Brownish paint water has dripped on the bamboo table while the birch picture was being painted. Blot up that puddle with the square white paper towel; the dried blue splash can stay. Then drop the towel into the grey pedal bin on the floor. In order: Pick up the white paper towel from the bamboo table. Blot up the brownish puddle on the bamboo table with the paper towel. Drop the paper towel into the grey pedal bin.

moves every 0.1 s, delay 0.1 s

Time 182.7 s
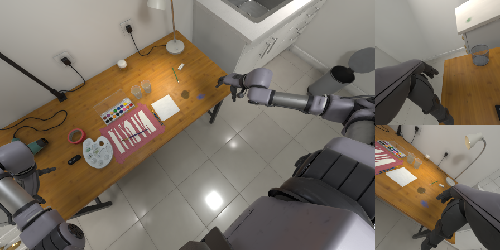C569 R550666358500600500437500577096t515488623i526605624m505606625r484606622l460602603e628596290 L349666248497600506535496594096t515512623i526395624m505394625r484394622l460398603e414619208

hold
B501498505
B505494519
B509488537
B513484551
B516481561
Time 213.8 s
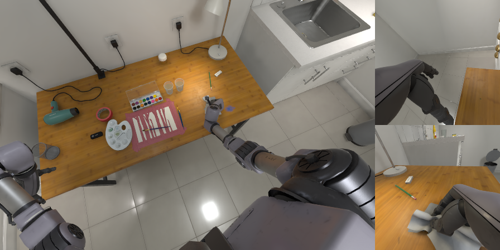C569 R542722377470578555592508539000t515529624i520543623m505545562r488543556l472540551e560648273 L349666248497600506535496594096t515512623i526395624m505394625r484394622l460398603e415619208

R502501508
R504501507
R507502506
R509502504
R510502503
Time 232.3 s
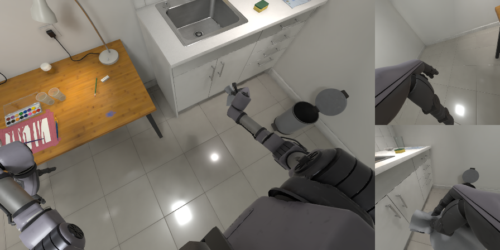C569 R574698380471580552592507539000t515529624i520543623m505545562r488543556l472540551e592641269 L349666249497600506535496594096t515512623i526395624m505394625r484394622l460398603e411619207

B482436494
B481433494
B480430494
B480430494
B479430493
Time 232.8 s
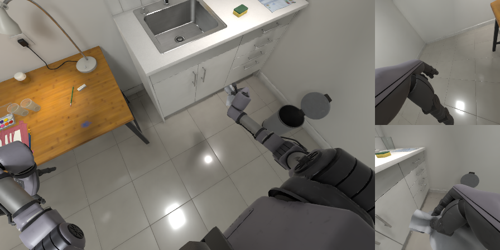C569 R574698380471580552592507539000t515529624i520543623m505545562r488543556l472540551e592641269 L349666249497600506535496594096t515512623i526395624m505394625r484394622l460398603e411619206

B479431493
B480432494
B481433494
B482437494
B483440495
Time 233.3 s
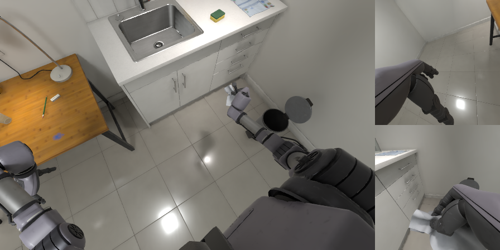C569 R574697380471580552592507539000t515529624i520543623m505545562r488543556l472540551e592641269 L349666249497600506535496594096t515512623i526395624m505394625r484394622l460398603e411619207

B484445496
B485449496
B487455496
B489461496
B491467497
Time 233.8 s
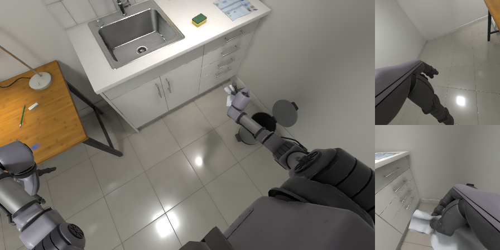C569 R574697380471580552592507539000t515529624i520543623m505545562r488543556l472540551e593641270 L349666249497600506535496594096t515512623i526395624m505394625r484394622l460398603e412619207

B492473497
B494479498
B496485499
B498492499
hold
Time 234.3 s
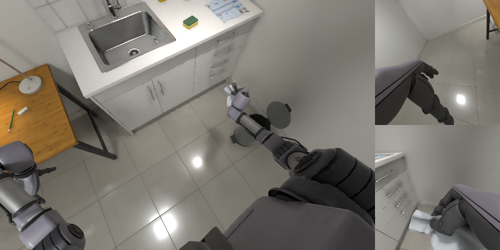C569 R574697380471580552592507539000t515529624i520543623m505545562r488543556l472540551e595641270 L349666249497600506535496594096t515512623i526395624m505394625r484394622l460398603e414619208

hold
hold
hold
hold
R510500500500502500500
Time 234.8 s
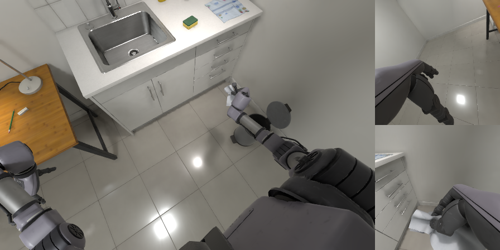C569 R574698380471580552592507539000t515529624i520543623m505545562r488543556l472540551e596641271 L349666249497600506535496594096t515512623i526395624m505394625r484394622l460398603e414619208

R521500499500503499500
R533500499500505499500
R540500499500506499500
R545499499500507499500
R548499499500507499500
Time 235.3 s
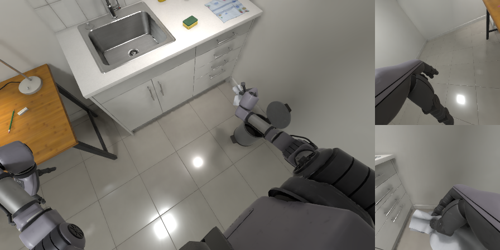C569 R590698379476580555595506532000t515529624i520543623m505545562r488543556l472540551e603637271 L349666249497600506535496594096t515512623i526395624m505394625r484394622l460398603e415619208

R548499499500507499500
R549499498500508498500
R550500498500508498500
R549500499500508499500
R548499499500508499500
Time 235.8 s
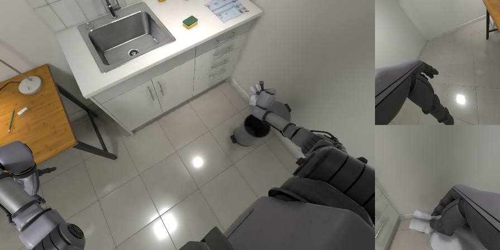C569 R616697378486581557598504518000t515529624i520543623m505545562r488543556l472540551e615627273 L349666248497600506535496594096t515512623i526395624m505394625r484394622l460398603e414619208

R549499499500508498500
R549499499500507498500
R548500499500507499500
R549499499500508499500
R548499499500508498500t501508498i500493497
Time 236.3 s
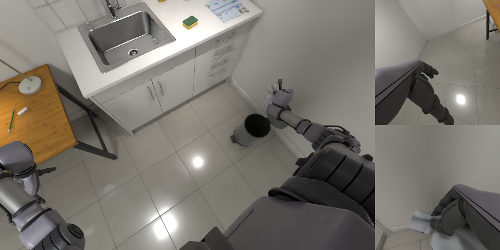C569 R643697378496581559600502505000t515529624i520544623m505545562r488543556l472540551e621620276 L349666249497600506535496594096t515512623i526395624m505394625r484394622l460398603e414619208

R543499499500507498500t501510498i499491496
R536500499500506499500t501508498i500493496
R528500499500505499500t501507498i500494497
R519500499500503499500t501509498i499493497
R509500499t501508498i500495498
